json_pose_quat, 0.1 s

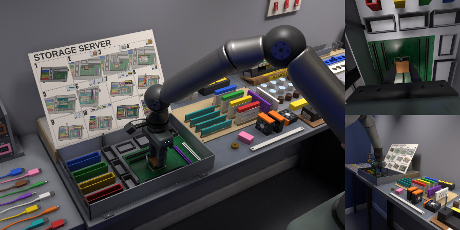R 538 327 31, 0 0 -100, 100 -1 0, 35. Camera -227 790 825, 68 -46 -57, -53 -85 4
{"arm": {"position": [0.538, 0.327, 0.031], "rotation": [0.000, -0.709, -0.705, 0.002], "gripper": 0.035}}

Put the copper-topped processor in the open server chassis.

{"arm": {"position": [0.538, 0.327, 0.030], "rotation": [-0.001, -0.709, -0.705, -0.002], "gripper": 0.025}}
